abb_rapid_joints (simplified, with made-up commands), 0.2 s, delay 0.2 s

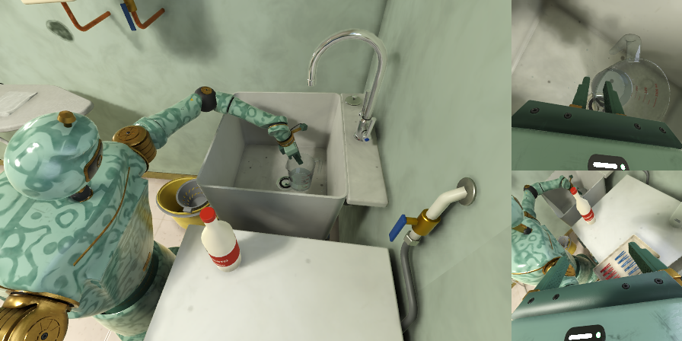R joints 36 103 50 89 -88 144 -67, 356 -387 1170, 31 66 -69, 83 -54 -15, 110. L joints 109 66 -107 79 -112 53 19, 667 492 644, 42 4 -91, 22 -97 6, 26. Torso joints 88. Camera 634 -264 1447, -14 64 -75, 99 10 -10
T_ROB_R: MoveAbsJ [36.2,103.0,50.4,89.0,-87.7,143.9,-67.4], v10, fine, tool0;
T_ROB_R: g_MoveTo 110.0;
T_ROB_L: MoveAbsJ [108.7,66.2,-107.3,79.2,-112.4,52.5,18.7], v10, fine, tool0;
T_ROB_L: g_MoveTo 26.0;
Set_torso [87.8];

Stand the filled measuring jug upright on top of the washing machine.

T_ROB_L: MoveAbsJ [108.7,66.1,-107.3,79.2,-112.3,52.7,18.6], v10, fine, tool0;
T_ROB_L: g_MoveTo 14.0;
